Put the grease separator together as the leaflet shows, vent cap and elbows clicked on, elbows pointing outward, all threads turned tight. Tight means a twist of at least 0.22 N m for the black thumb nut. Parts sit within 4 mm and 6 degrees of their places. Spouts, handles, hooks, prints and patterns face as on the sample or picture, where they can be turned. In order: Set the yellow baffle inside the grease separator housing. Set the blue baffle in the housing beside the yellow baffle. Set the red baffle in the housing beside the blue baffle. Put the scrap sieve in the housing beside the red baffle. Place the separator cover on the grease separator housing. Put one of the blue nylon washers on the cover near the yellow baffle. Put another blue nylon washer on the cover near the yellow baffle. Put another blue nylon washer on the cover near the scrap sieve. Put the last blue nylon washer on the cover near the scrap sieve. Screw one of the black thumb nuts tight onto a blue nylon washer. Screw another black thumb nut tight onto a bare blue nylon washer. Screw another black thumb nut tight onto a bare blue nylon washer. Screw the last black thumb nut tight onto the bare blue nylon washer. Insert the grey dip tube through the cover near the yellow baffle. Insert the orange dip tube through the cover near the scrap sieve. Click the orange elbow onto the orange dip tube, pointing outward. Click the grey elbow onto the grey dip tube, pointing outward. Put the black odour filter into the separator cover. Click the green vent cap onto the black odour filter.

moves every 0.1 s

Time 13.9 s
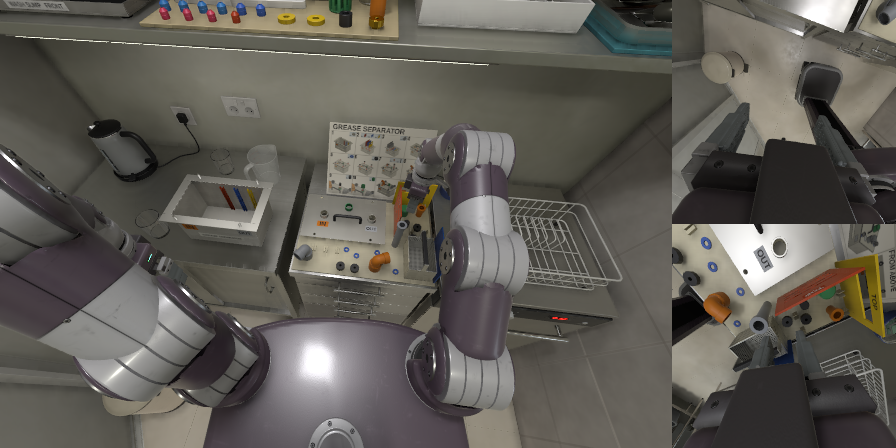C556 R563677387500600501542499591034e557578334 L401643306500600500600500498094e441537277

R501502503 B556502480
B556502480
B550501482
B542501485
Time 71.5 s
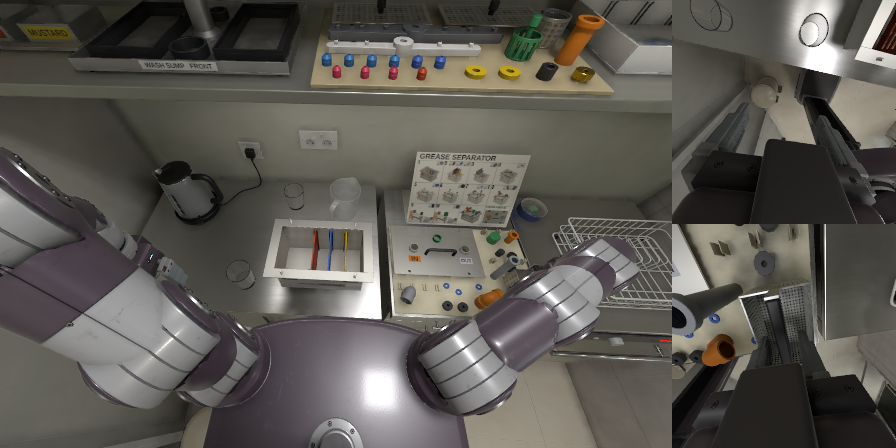C556 R666710329500600500600500495040e616614301 L401643305500600500600500498094e440538275

R499510499
R499503499
R499499499
hold
hold
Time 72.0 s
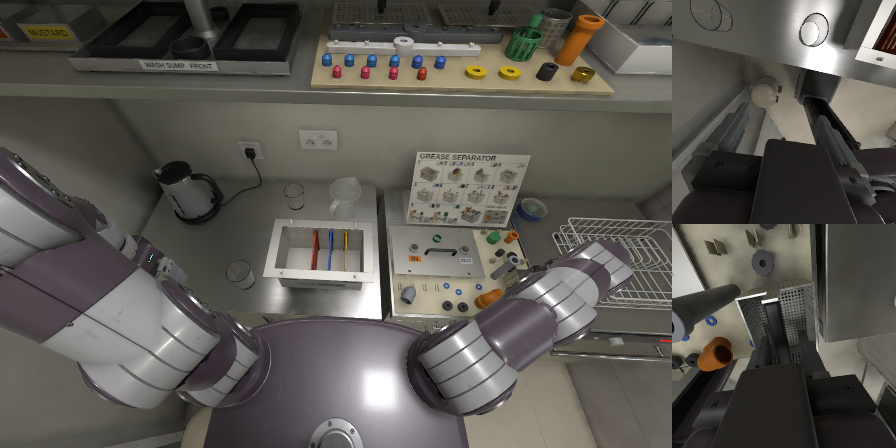C556 R666713329500600500600500495040e616617301 L401643305500600500600500498094e440538275

R499499500500500500460
hold
hold
hold
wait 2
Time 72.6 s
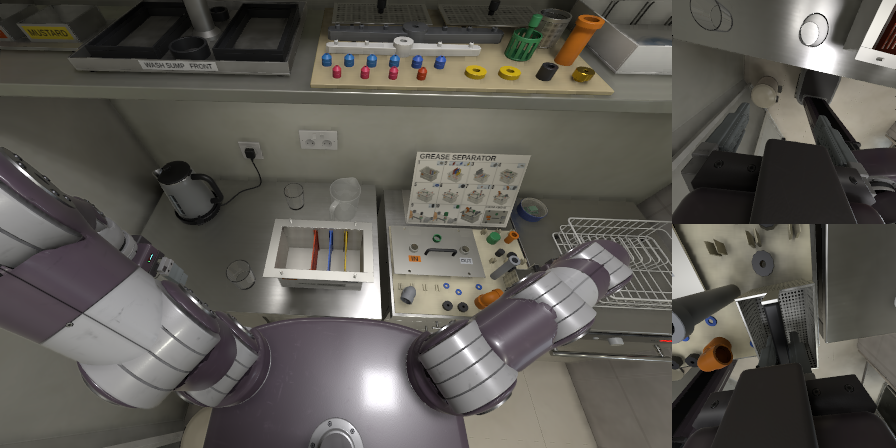C556 R666713329500600500600500495018e616617301 L401643305500600500600500498094e440538275

R499485499
R499470499
R500453500
R499445499
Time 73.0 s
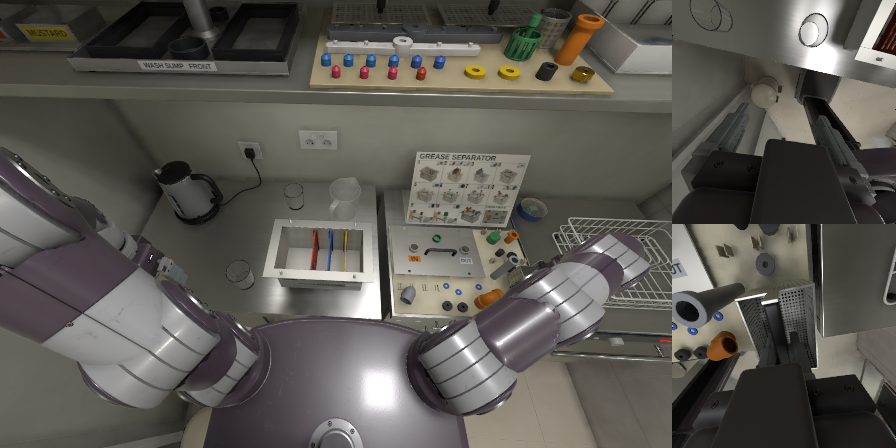C557 R665704329500600500600500495018e615607300 L401643305500600500600500498094e440538274

R499439500
R498439500
R490442501
R481446502
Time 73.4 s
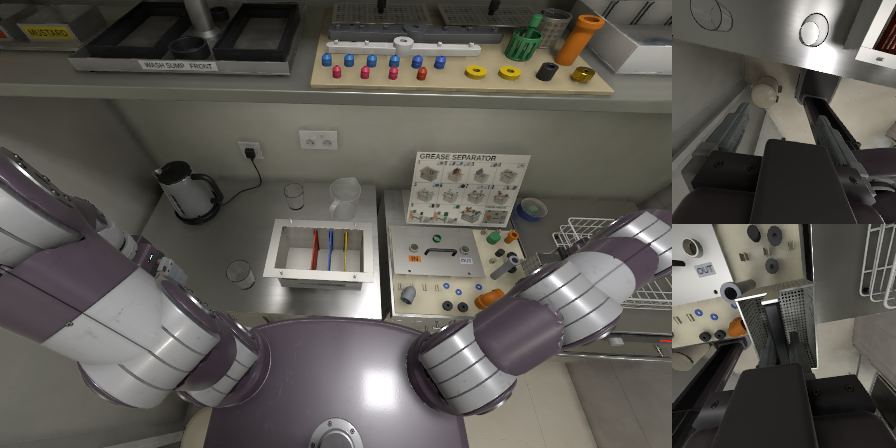C556 R664680329500600500600500495018e612589299 L401643305500600500600500498094e440538275

R469452504
R458460504
R450468505
R446476505
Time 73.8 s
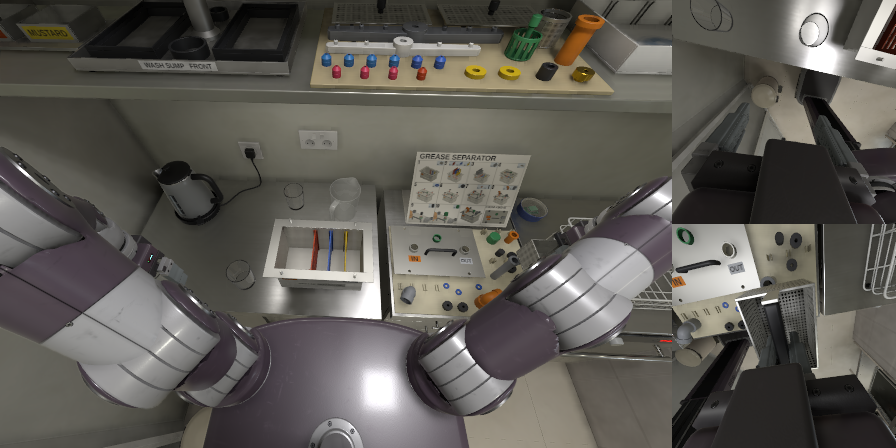C556 R651666331501600500600499495018e600570298 L401643305500600500600500498094e440538275

R444482506
R443486506
R443490506
R443492506
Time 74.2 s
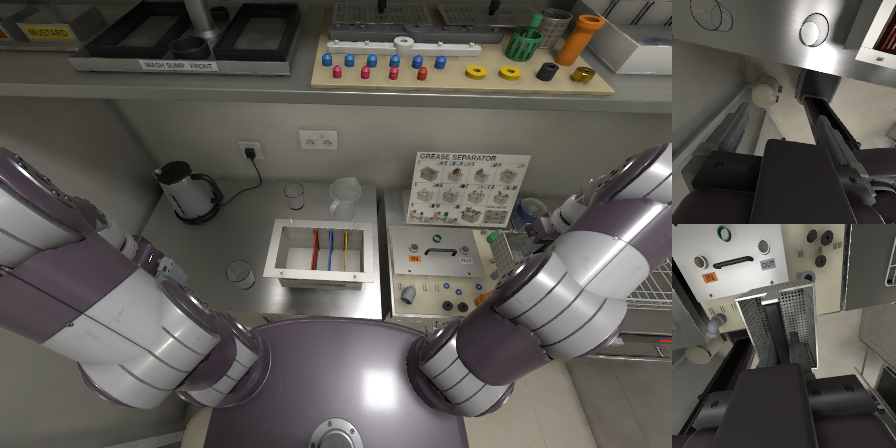C556 R626659334501600500600499495018e586558298 L401643305500600500600500498094e440538275

R442494506
R442495505
R442495506
R443495506
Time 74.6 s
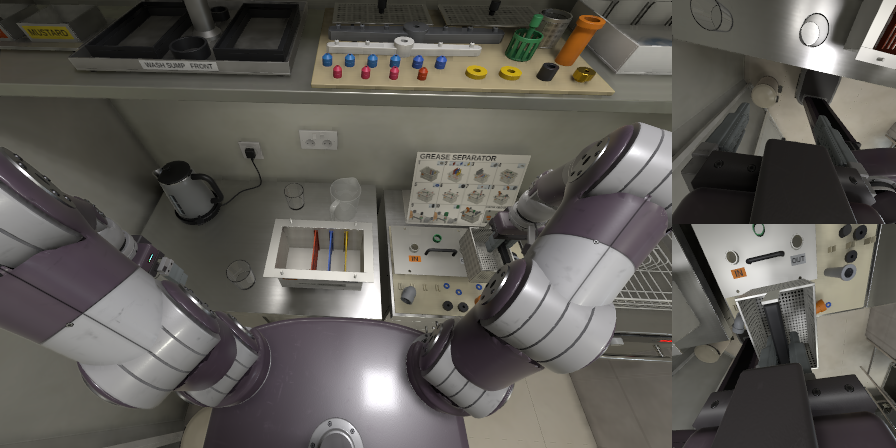C556 R602658336501600500600499495018e573552297 L401643305500600500600500498094e441538275

R443496506
R443496506
R443496506
R443496506e474492502 Le500501500
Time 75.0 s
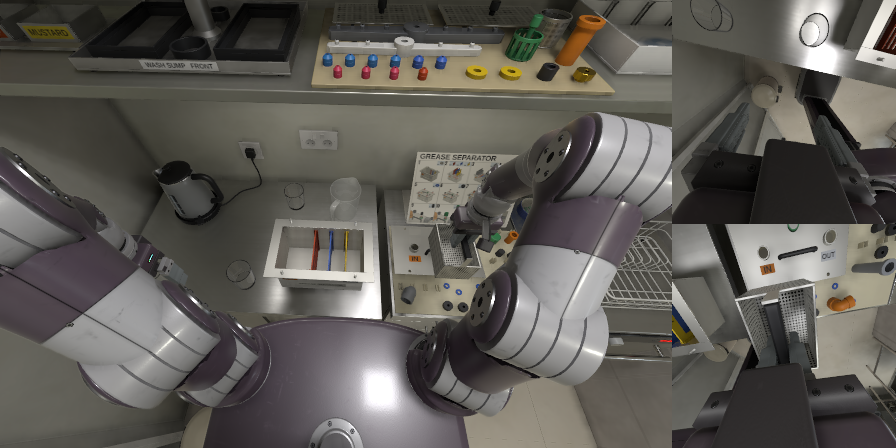C556 R579657339501600500600499495018e561548296 L401643305500600500600500498094e441538275

R443496506
R443496506
R443496507
R443496506
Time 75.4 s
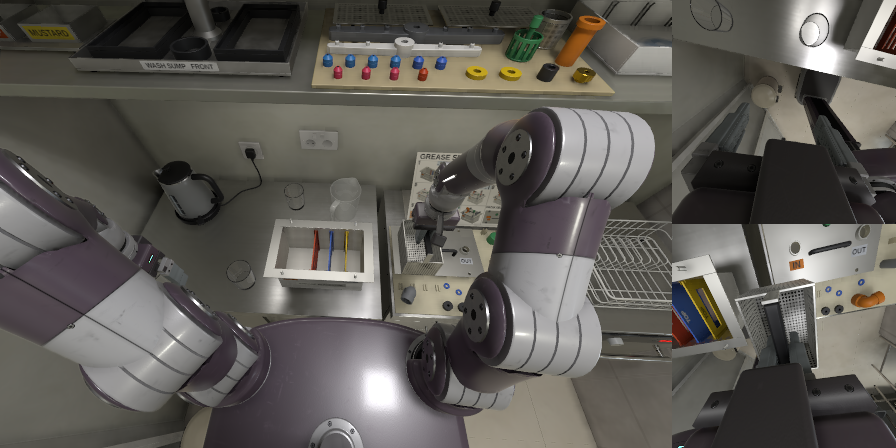C557 R555657342501600500600499495018e551546297 L401644305500600500600500498094e441538274

R443496506
R443496506
R443496507
R444497507
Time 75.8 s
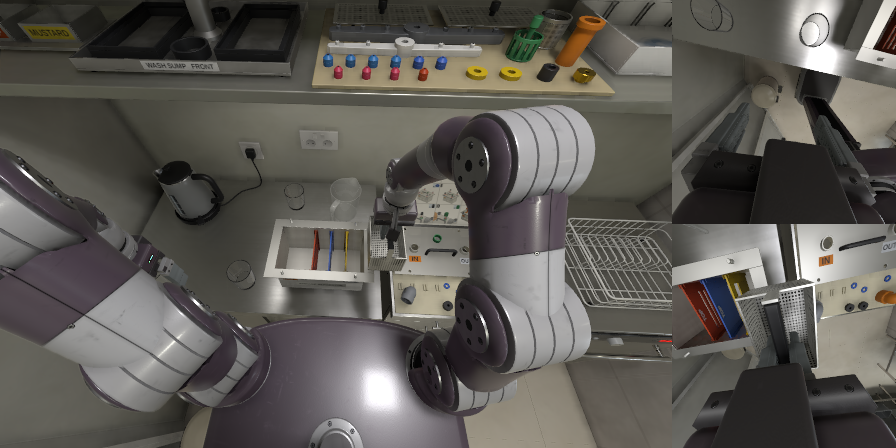C556 R534656344501600500600499495018e540547299 L401644305500600500600500498094e441538274

R444496507
R444496507
R443496506
R442496506
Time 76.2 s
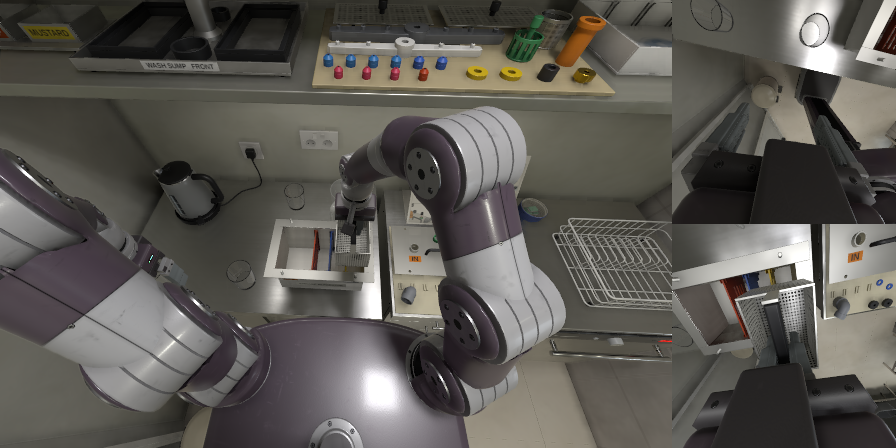C557 R511655347501600500600499495018e529551302 L401644305500600500600500498094e441538274

R443496507
R444497507
R444497507
R444498506
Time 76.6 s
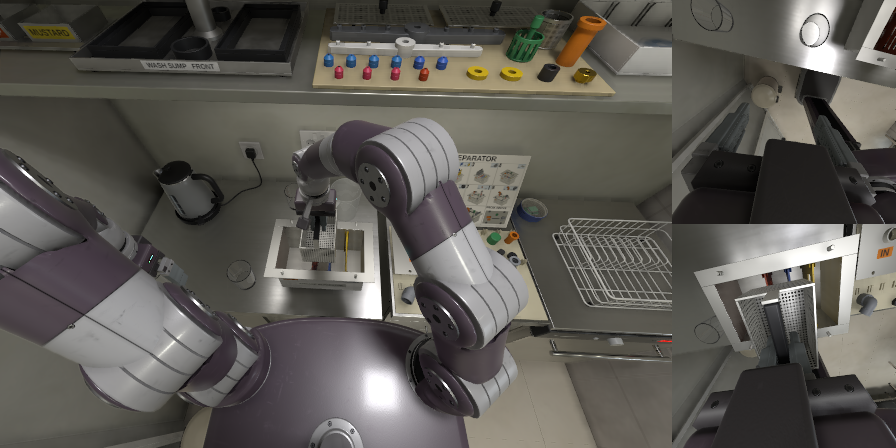C557 R488654350501600500600499495018e517557305 L401644305500600500600500498094e441538274

R448503505
R456510504
R473518503
R489521501
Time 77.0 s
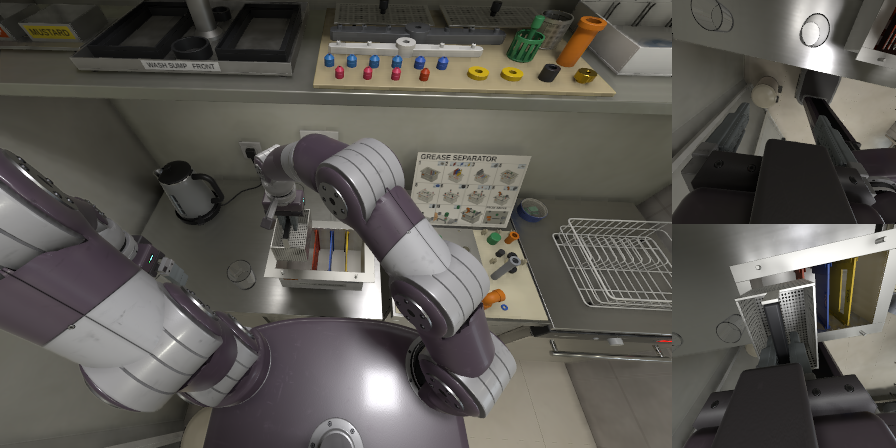C557 R467659352501600500600499495018e507566308 L402644305500600500600500498094e442538274

R499514499
R501504499
hold
hold
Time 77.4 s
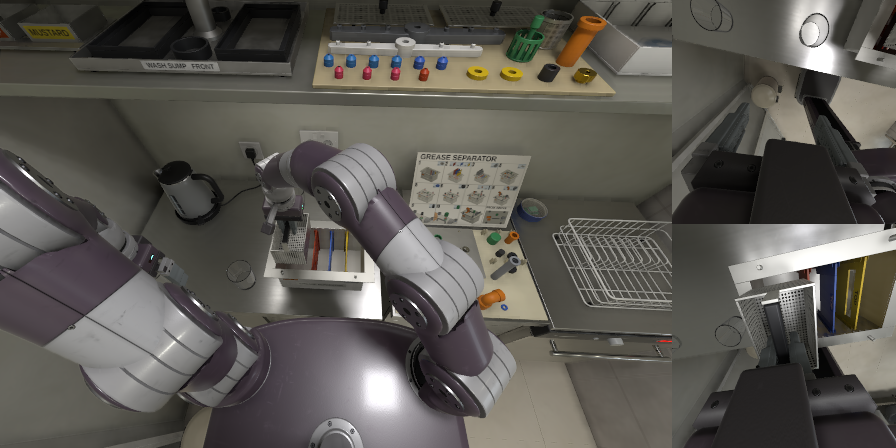C557 R466663353500600500600500495018e505568309 L401644305500600500600500498094e441538274

hold
hold
R502498498
R503498498
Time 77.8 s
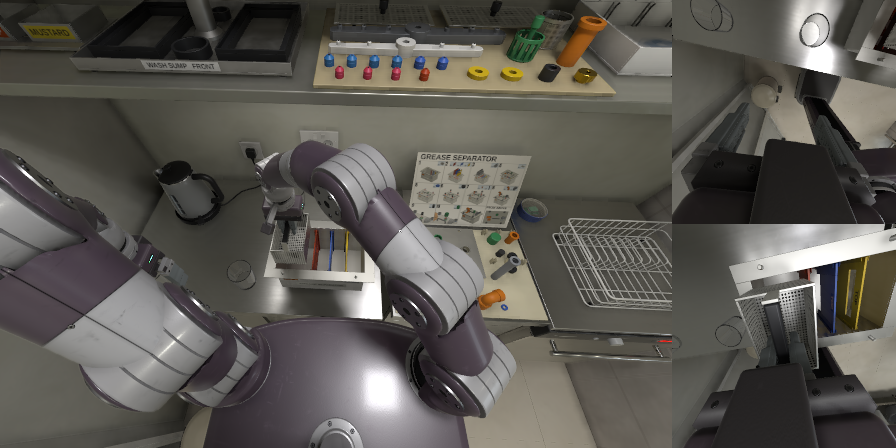C557 R466663353500600500600500495018e506568309 L401644305501600500600499498094e442538274

hold
hold
hold
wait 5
R502498498
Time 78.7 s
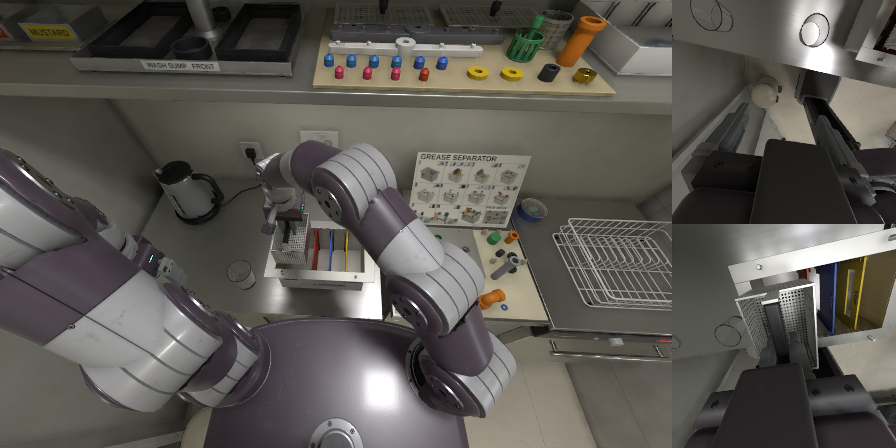C557 R466663352500600500600500495018e506568309 L401644305500600500600500498094e442538274

hold
hold
hold
R502511500
R502526502
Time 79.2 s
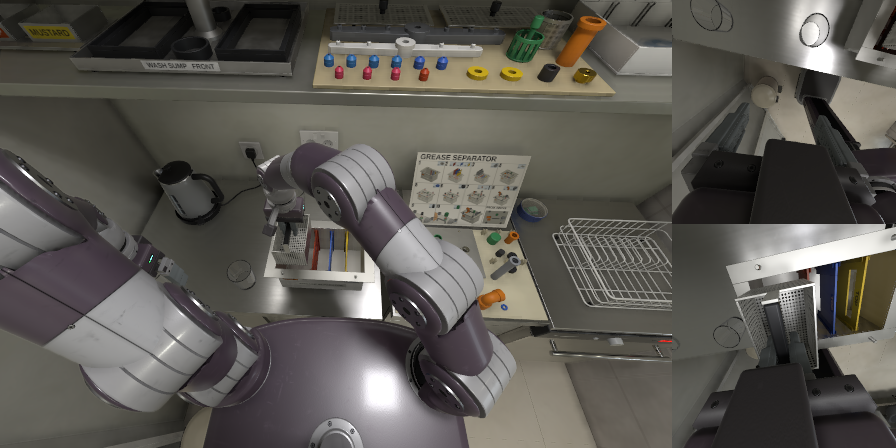C556 R466665353500600500600500495018e505569310 L401644305500600500600500498094e442538274

R502537501
R502540500
R501542498
R501542498500500500500
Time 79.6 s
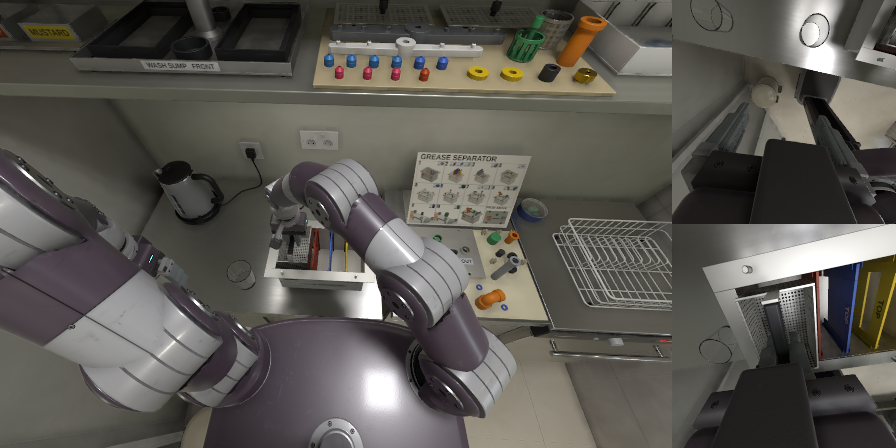C557 R467684353500600500600500495018e502579314 L401644305500600500600500498094e442538274

R502542497
R502541498
R501536498
R501530498
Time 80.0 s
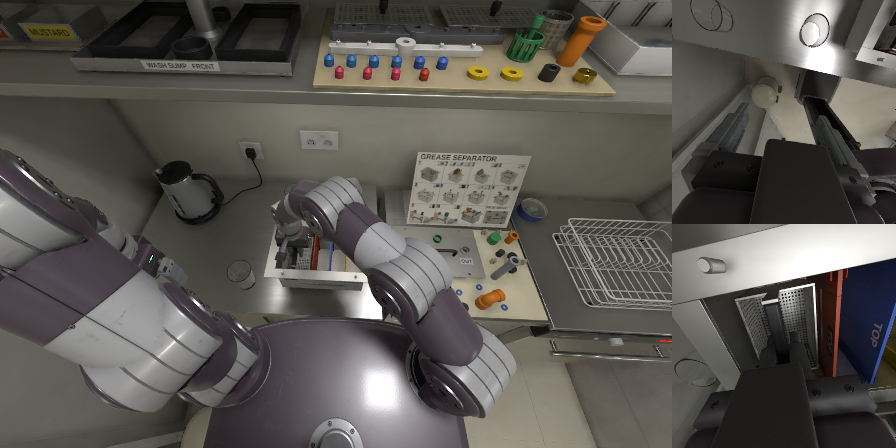C557 R467701353500600500600500495018e499592317 L401644305500600500600500498094e442538274

R501520499
R502514498
R501506498
R501501498
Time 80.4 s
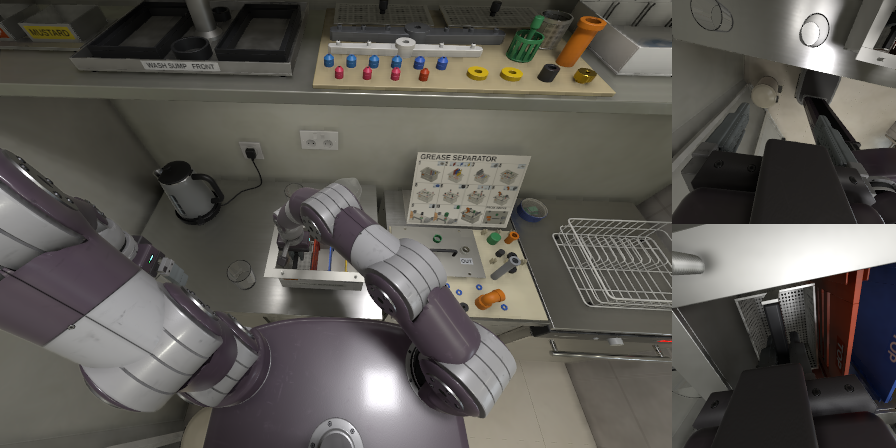C556 R467706353500600500600500495018e498597319 L401644305500600500600500498094e442538274

hold
hold
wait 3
R502502499500500500518
hold
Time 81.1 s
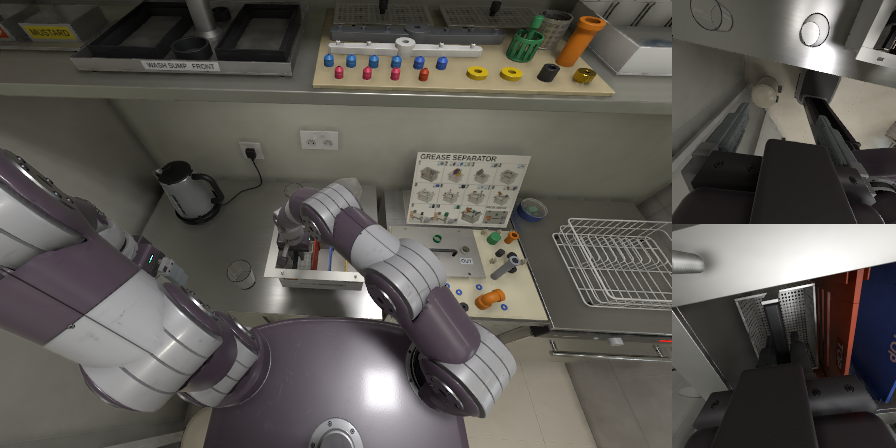C556 R467706353500600500600500496034e498597319 L401644305500600500600500498094e441538275

hold
hold
hold
hold
R501488498500500500506
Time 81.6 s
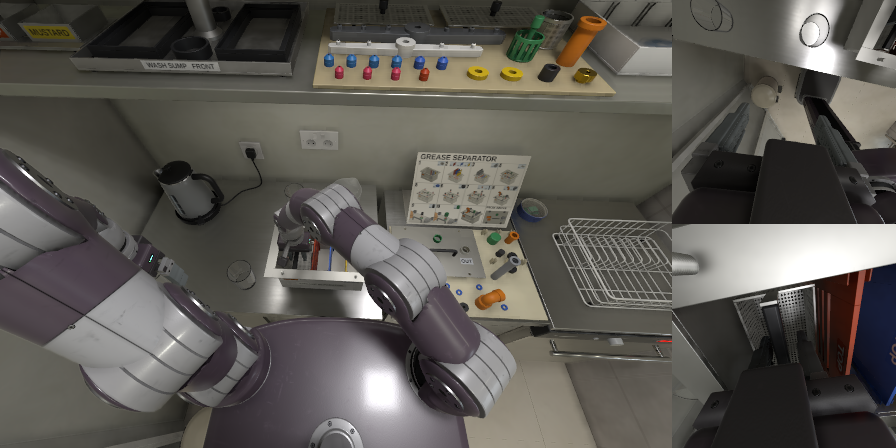C557 R467707353500600500600500496036e498598319 L401644305500600500600500498094e442538274

R500477499
R500469500
R502465499
R509458500500498500500
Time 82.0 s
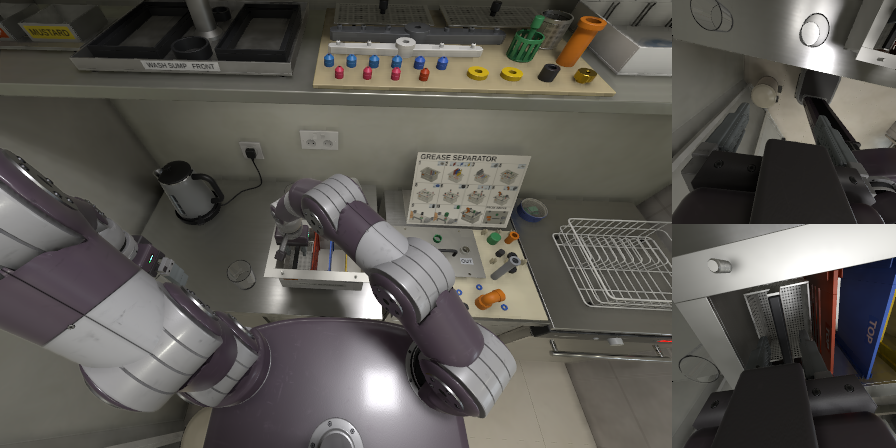C557 R467695353500600500600500496042e500589317 L401644305501600500600499498094e442538274

R517454501500494499500
R530458502500490499500
R542467503499486500500
R550479504499483500500
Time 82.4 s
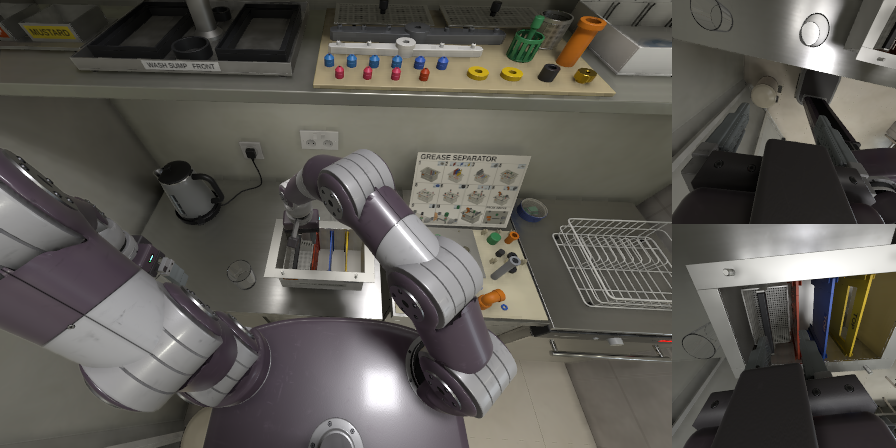C556 R478679355500600501600500509042e509573315 L402644305501600500600499498094e442538275

R555488505499482499500
R556496505500481499500
R556502504500481499500
R556506504500481499500
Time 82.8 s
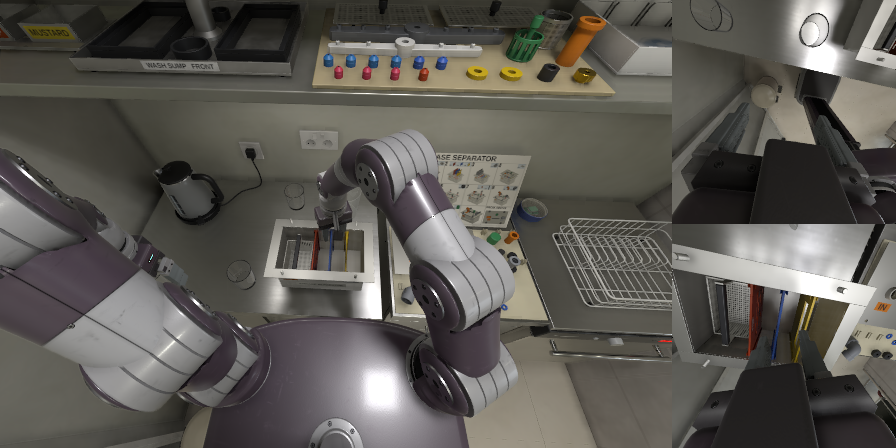C557 R500676357500600500594500535042e521567316 L401644305501600500600499498094e441538274

R556508505500481499500
R556510505500481499500
R557513504500481499500
R556514504500481499500
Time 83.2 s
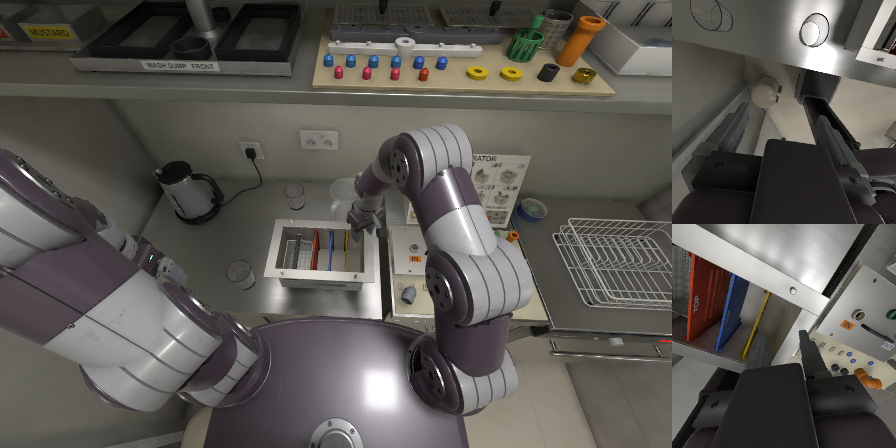C557 R522680359500600500581500559042e533567320 L401644305501600500600499498094e441538274

R555514504500481500500
R555514504500482500500
R555514505500482499500
R555514504500481499500
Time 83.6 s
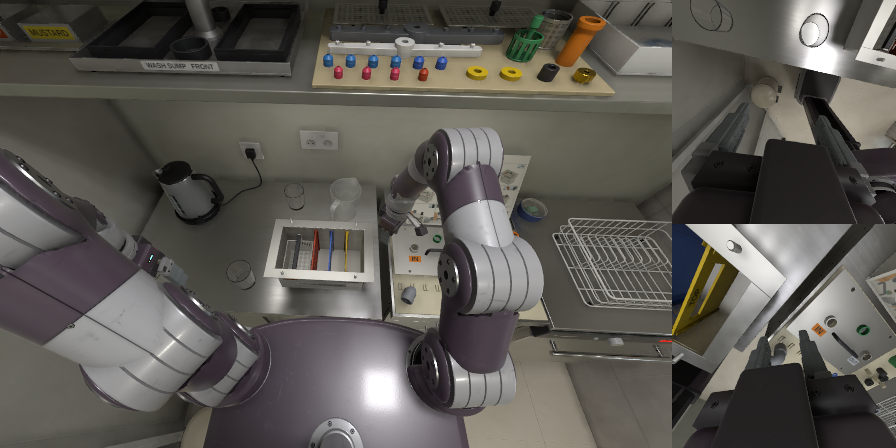C557 R545686362499600499563501578042e546571324 L401644305501600500600499498094e441538274

R555514504501481499500
R555515504501481499500
R555514505501482499500
R555514505500482499500
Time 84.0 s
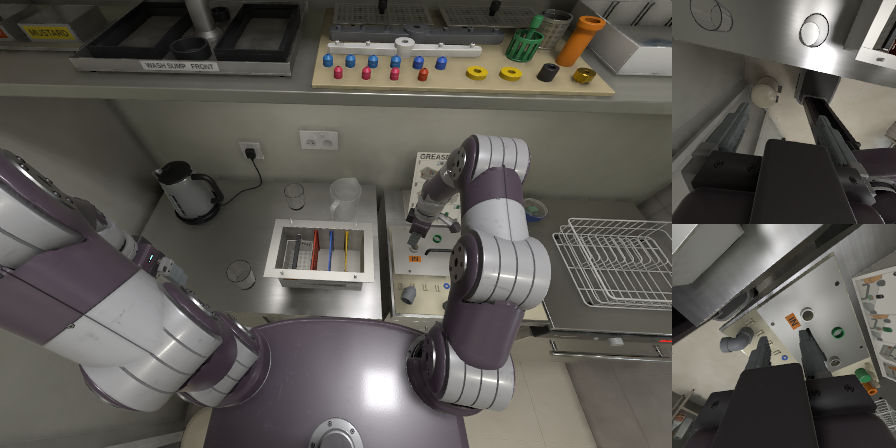C557 R564692364499600500543500590042e560577327 L401644305501600500600499498094e441538274

R554515504500481499500
R553518504500481499500
R551521504501483499500
R544530503501486499500
